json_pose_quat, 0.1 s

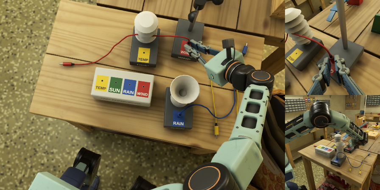R 649 -61 69, 32 72 -62, 91 -41 -1, 12. Base. Camera 255 -83 1025, 19 10 -98, 46 -89 0
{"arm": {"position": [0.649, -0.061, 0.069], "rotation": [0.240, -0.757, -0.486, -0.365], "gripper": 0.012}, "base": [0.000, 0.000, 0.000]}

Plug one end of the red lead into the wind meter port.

{"arm": {"position": [0.647, -0.061, 0.057], "rotation": [0.241, -0.759, -0.487, -0.358], "gripper": 0.000}}
